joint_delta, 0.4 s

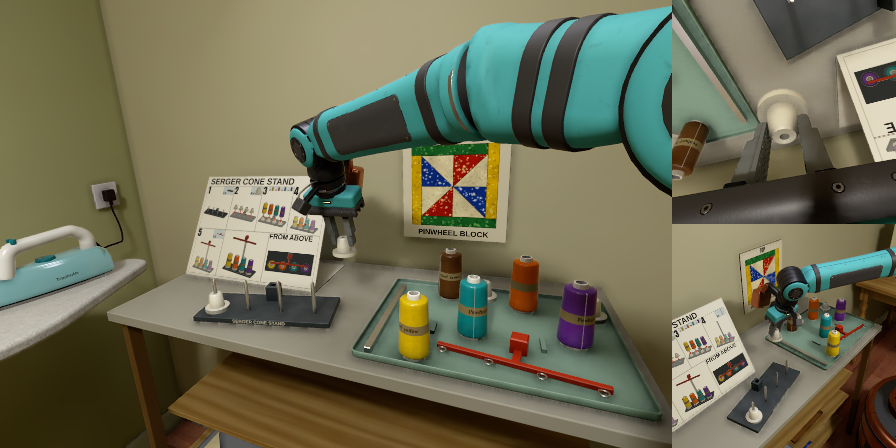R joints -33 6 91 -18 73 61, 682 328 152, 31 -14 -94, 41 91 0, 28. Camera -54 282 379, 96 8 -25, 7 -100 -6

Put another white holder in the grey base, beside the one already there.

R452511487532463346492
